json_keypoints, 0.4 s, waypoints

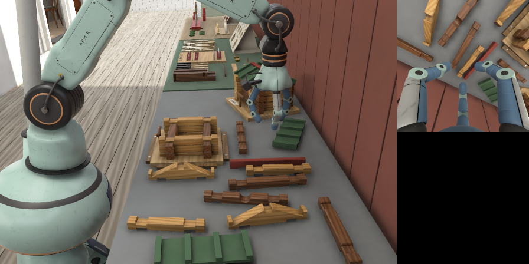R 482 -213 210, 0 0 -100, 34 94 0, 51, tips 0 -33 147, 29 17 147, -29 17 147. Base. Camera -27 -948 604, 34 83 -43, 92 -40 -5
{"arm": {"points": [482.2, -213.7, 329.7, 469.9, -246.5, 209.6, 494.4, -179.9, 209.8], "thumb": [0.0, -33.5, 146.7], "index": [28.7, 17.1, 146.9], "middle": [-28.9, 16.8, 146.7]}, "base": [0.0, 0.0, 0.000]}

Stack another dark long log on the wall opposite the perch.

{"arm": {"points": [481.5, -202.0, 173.9, 470.1, -234.6, 53.6, 494.0, -167.6, 54.2], "thumb": [0.0, -33.6, 146.7], "index": [28.9, 17.1, 146.8], "middle": [-28.9, 17.1, 146.6]}, "base": [0.0, -0.2, 0.000]}
